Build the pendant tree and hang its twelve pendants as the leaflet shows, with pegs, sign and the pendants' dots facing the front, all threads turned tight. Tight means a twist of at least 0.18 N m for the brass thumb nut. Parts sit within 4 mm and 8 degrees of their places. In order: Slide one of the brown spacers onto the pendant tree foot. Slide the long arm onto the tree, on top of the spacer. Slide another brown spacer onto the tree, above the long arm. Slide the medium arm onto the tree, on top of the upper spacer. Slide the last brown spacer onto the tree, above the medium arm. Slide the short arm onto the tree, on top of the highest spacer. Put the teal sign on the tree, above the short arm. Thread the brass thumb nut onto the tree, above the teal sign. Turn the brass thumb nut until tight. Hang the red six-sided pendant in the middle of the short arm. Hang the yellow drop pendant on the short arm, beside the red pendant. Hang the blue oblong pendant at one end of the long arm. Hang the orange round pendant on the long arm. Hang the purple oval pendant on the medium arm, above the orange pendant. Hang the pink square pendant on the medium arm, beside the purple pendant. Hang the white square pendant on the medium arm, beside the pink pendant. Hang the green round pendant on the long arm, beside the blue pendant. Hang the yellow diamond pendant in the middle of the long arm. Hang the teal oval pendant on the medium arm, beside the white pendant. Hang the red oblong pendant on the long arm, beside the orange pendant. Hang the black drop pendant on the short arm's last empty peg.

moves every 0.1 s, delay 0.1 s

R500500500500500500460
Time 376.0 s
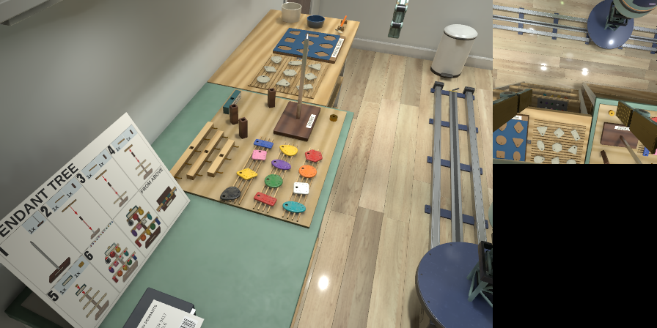C543 R626631560500600500465500406176e684469493

R497501499499502500460
R493502498498504500460
R485505496495508500460
R476507494493512500460
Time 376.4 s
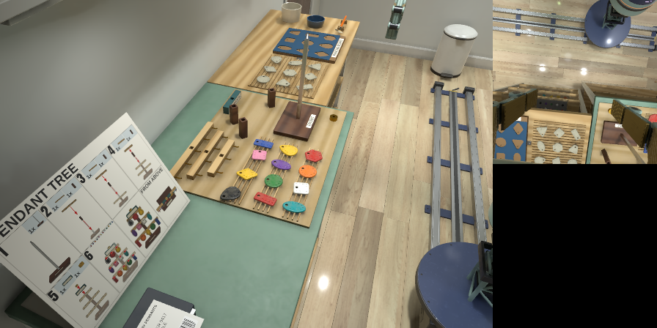C543 R623632559500600497459497409145e682470495

R467509494491516501460
R462511492491518501460
R457512492491518500460
R453514492491518500460
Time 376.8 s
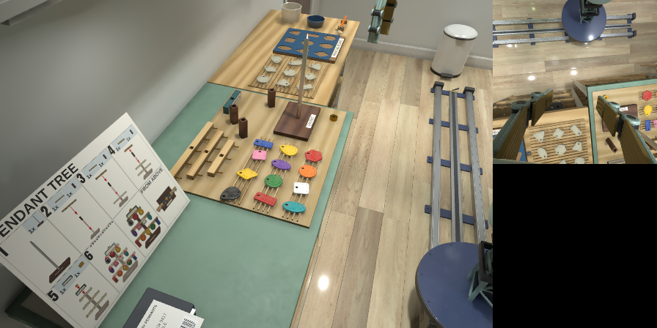C543 R608636556499599485438487422087e672477502

R450515493491519500460
R449515493491519501469
R445515493491519501500
R444516494492519501500
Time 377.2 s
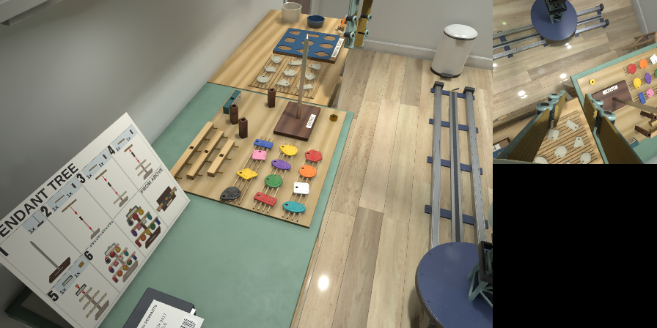C543 R587642553496597474420481443041e658488510

R442516494492519501500
R442516493492519500500
R442515494493520500500
R442516493493520501500
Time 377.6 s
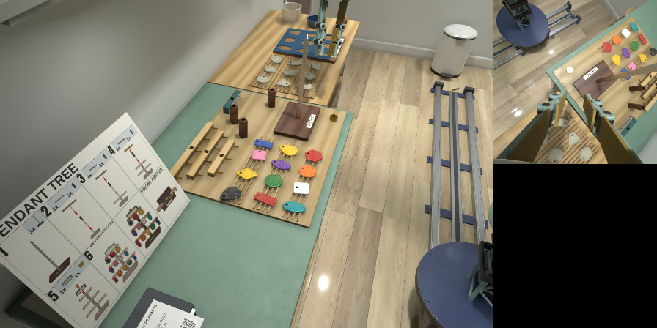C543 R563648551491594466407480469041e644500516

R443516493493520501500
R443516493493520501500
R445516491493520500500
R448515490493520501500
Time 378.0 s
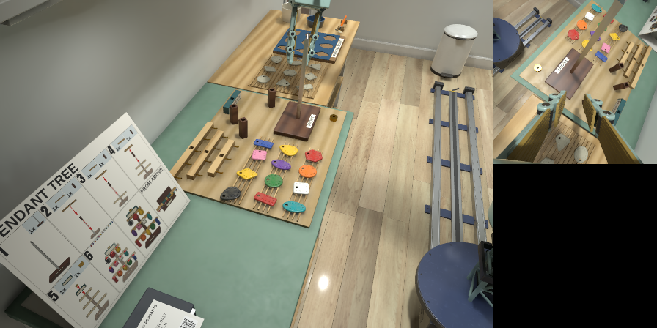C543 R540655548484590461402481497041e631513520

R450516489493520501500
R453515489493520501500
R456515487493520501500
R460515485493521501500
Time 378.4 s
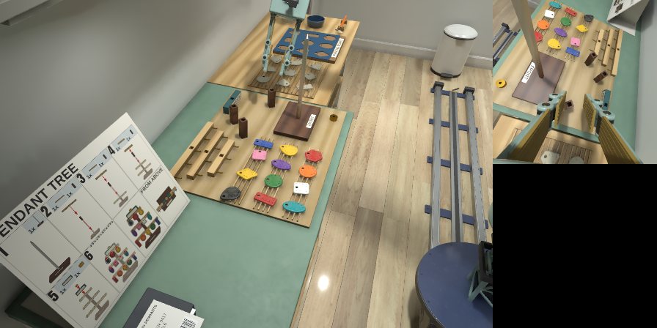C543 R521661543475587457404485525041e622523520

R465514484494521501500
R470515483493520501500
R474514481493520501500
R478514480493521501500
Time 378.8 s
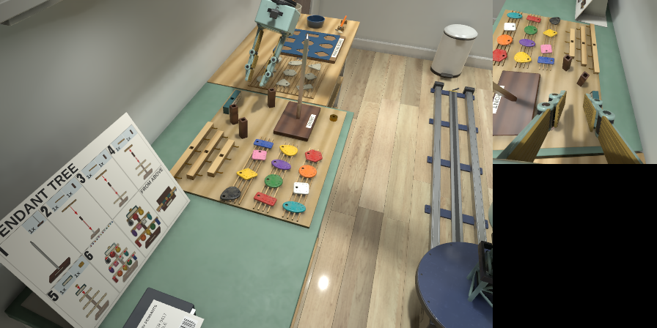C543 R508668536465583457415491552041e617527518

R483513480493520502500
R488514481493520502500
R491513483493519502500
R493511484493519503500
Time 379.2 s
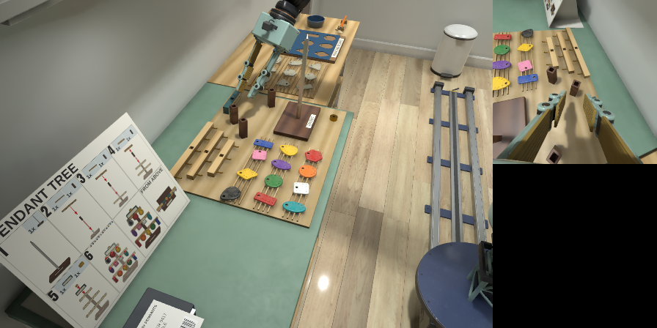C543 R502673528452578460433496574041e615526515

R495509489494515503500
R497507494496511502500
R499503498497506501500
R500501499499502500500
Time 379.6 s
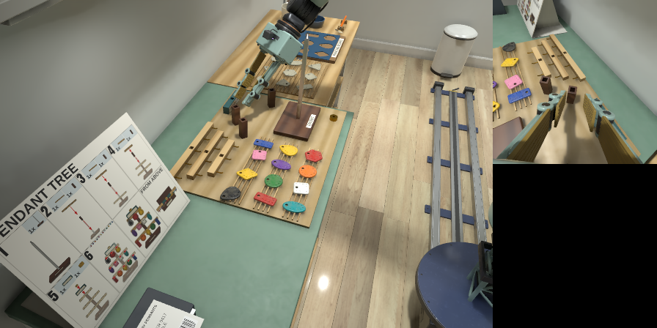C543 R500676524444574464446500584041e615525513

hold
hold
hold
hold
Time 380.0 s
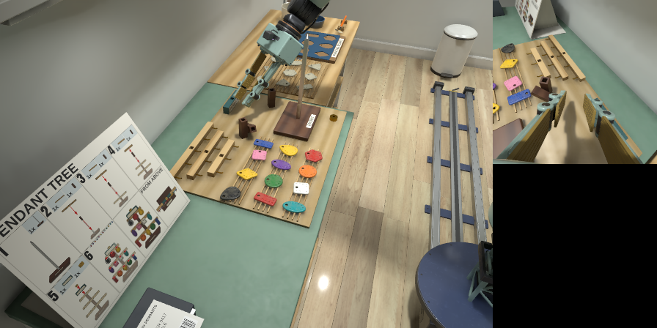C543 R500676524444575464446500584041e615525513

hold
hold
R505498503500501500500
R511496507500502500500
R522492514501504500500
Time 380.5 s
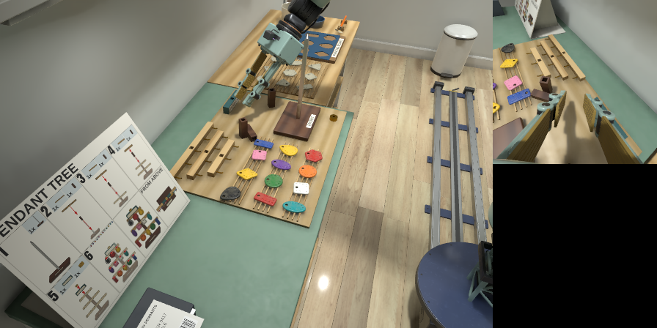C543 R502675525443574465447500585041e616524513

R531491520501506500500
R539489524501507500500
R542491526501507499500
R544495527501507499500
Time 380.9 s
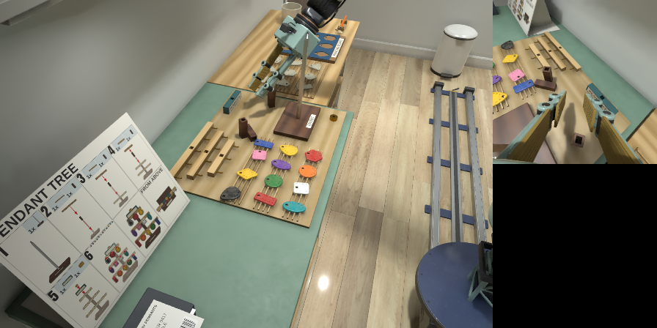C543 R517671535439574472456498590041e626515516

R543499527500508499500
R538505525499508499500
R531511521498508499500
R521513514498506499500
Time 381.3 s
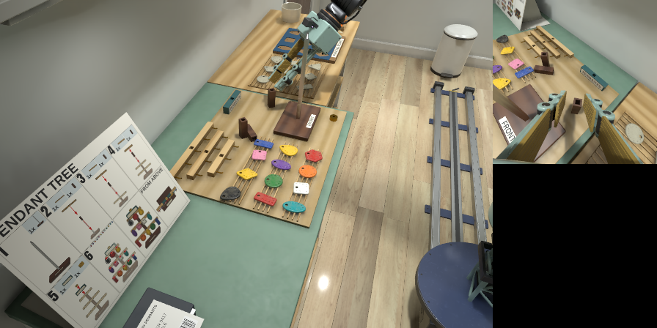C543 R533673545436574478467499594041e635511522

R512511508499505499500
R504506503
hold
hold
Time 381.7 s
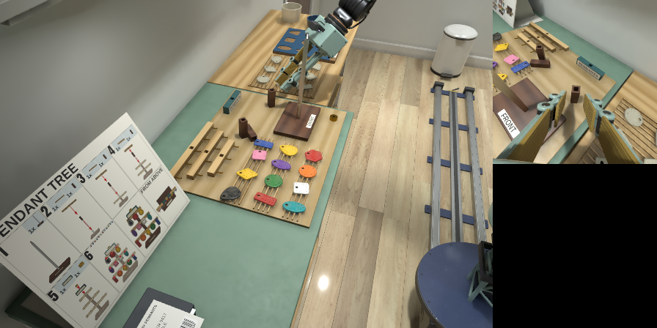C543 R536676547436574480471500596041e636512524

hold
R497504499500499499500
R493509498
R487516496500498499500
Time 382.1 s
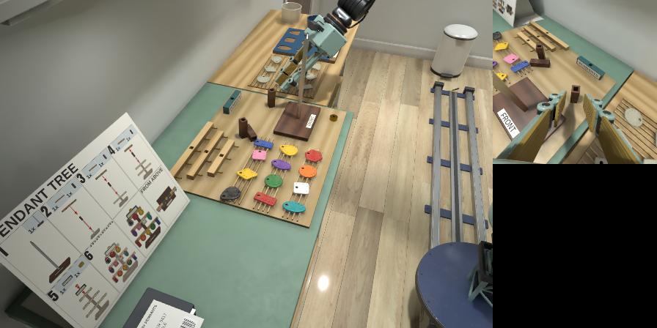C543 R535677547437575480470500595041e635513524

R483520494500498500500
R483519495
R487517496500499500500
R491509498
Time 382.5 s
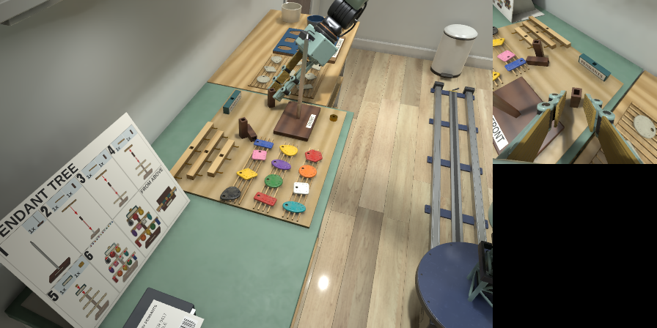C543 R528685545438575478467501595041e628520525

R495505499
R498502499
hold
hold
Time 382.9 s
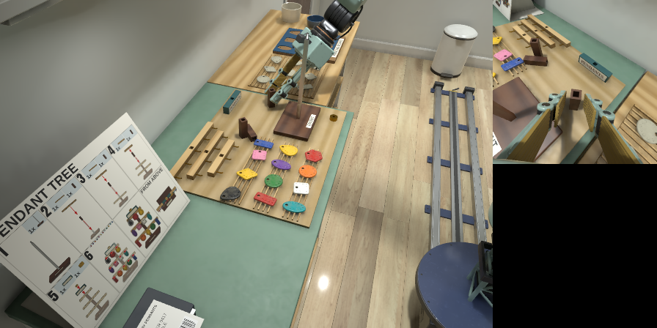C543 R527686544438575478467501595041e627521525

R500500500500500501472
hold
R501500500500500500500
hold
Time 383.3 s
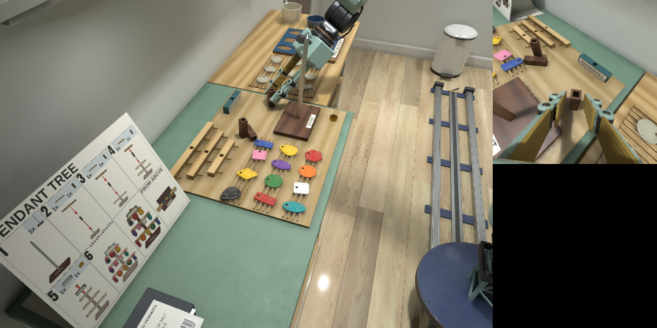C543 R527686544437574478467501595028e627522525

hold
hold
hold
hold
R500497500
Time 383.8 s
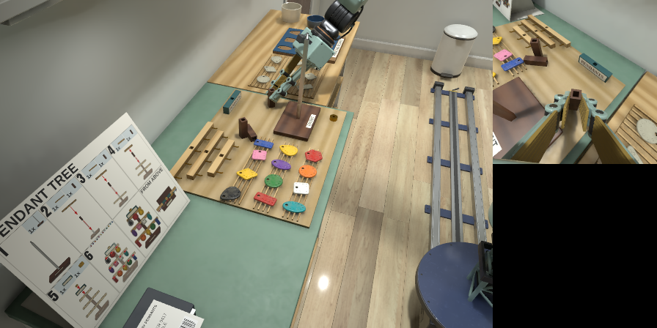C543 R527686544437575478467501595021e627521525

R500492500
R500481499500498500500
R501470498500495500500
R502458497500491499500
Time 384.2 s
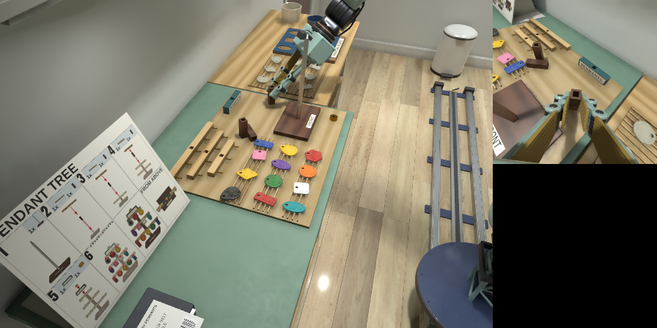C543 R527679544438574477465500594021e630517523

R504450496500487499500
R506446493500484499500
R509445491499483500500
R510445490499484500500
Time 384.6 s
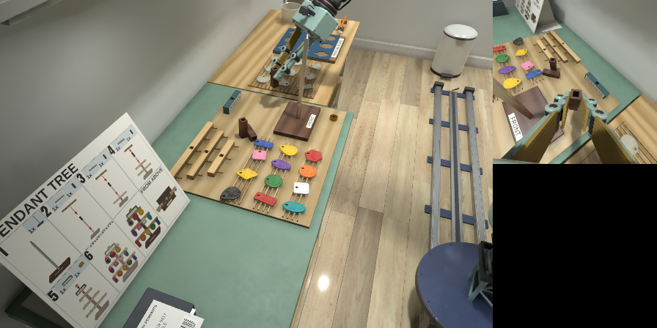C543 R530658541444576466447499585021e638506519

R510445489499484500500
R510445488499484500500
R510446487499485500500
R511446487499485500500
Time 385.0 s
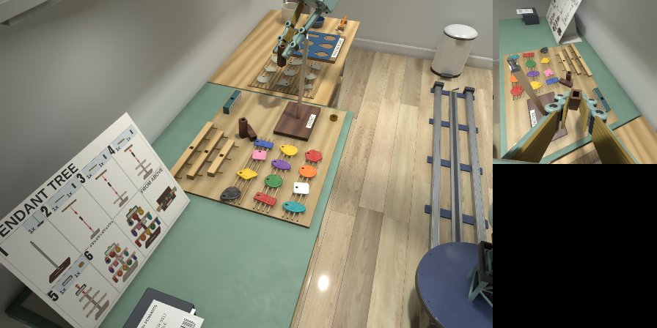C543 R534635537452576456431499573021e645498514

R511446487498485500500
R511446487498484500500
R512447485498484500500
R515449481498484500500
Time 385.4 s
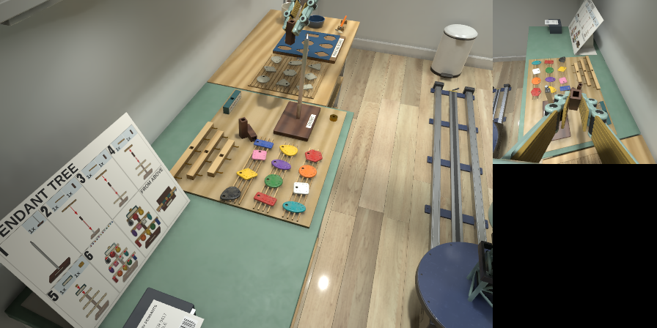C543 R539613531462576447418499557021e650492509

R517453479498484500500
R517466478498485500500
R516480479497486499500
R512493484497490499500
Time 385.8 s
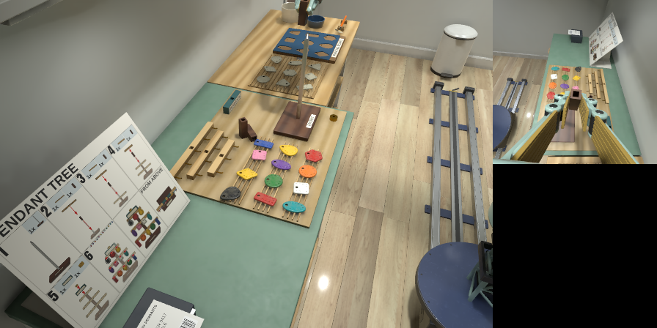C543 R546598523473576441408498540021e653488504

R507502491497494499500
hold
hold
hold
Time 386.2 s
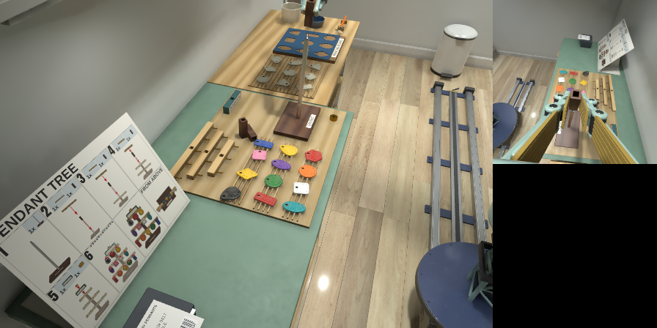C543 R547599520477574437406500535021e651489505

R500502500
R500504499
R500507500
R500510500500499500500
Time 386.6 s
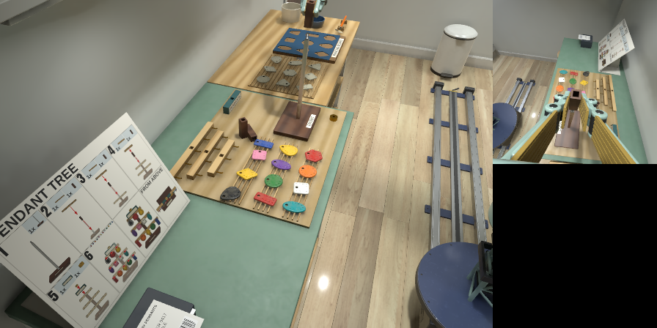C543 R547601520477574438406500535021e651489505

R500512500
R500513500
R500513500
R500513501
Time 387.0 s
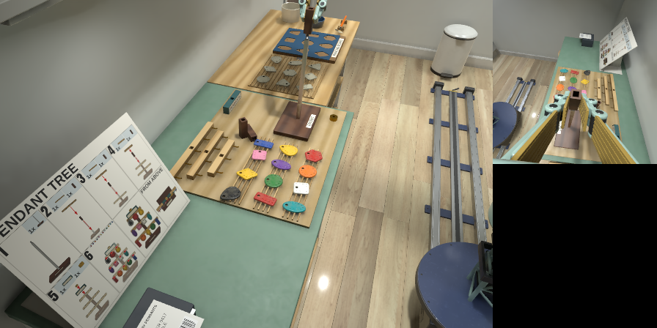C543 R547606520477574437406500534021e649491506

R500512500
R500511500
R500513500
R500517500
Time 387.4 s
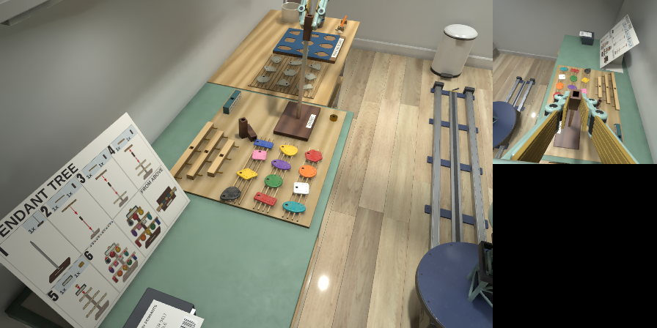C543 R547611520477574437406500535021e648493508

R500527500
R500538500
R500546500
R500546501
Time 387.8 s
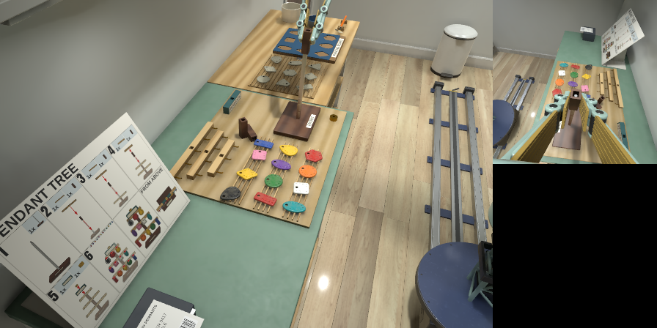C543 R547625520477574437406500534021e643498511

R501546500
R501547500
R500547500
R500546500
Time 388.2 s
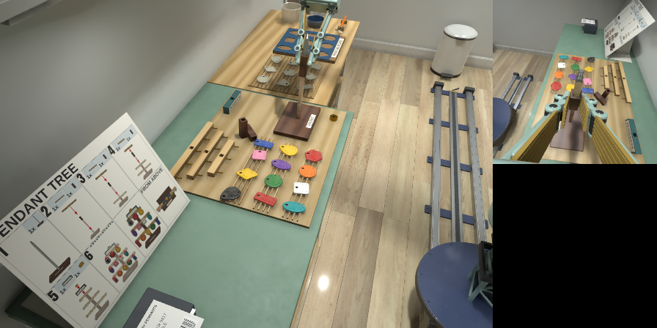C543 R547644520477574436406500534022e637506517

R500547500
R501547501
R501547501
R501546500
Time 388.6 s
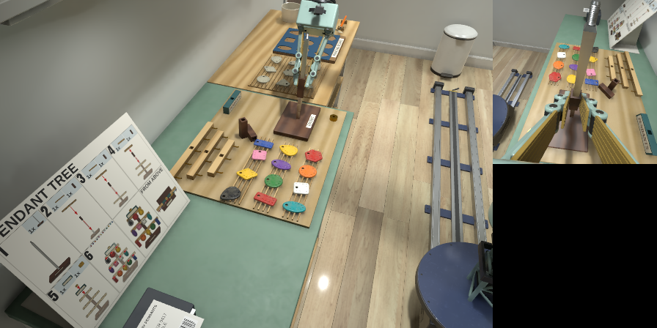C543 R547664520477574436406501534022e630516522

R500542500
R500536500
R500526500
R501517500
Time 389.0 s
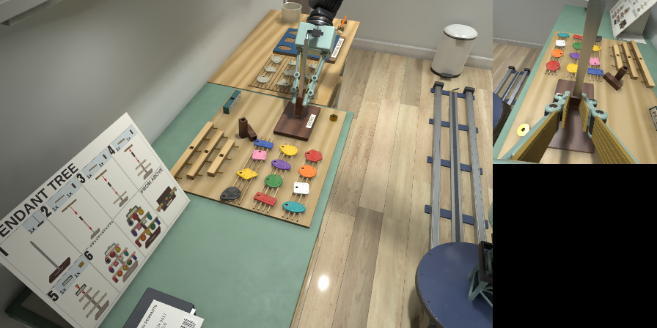C543 R547679520477574437406500535021e625525527

R501509500
R500506500
hold
hold
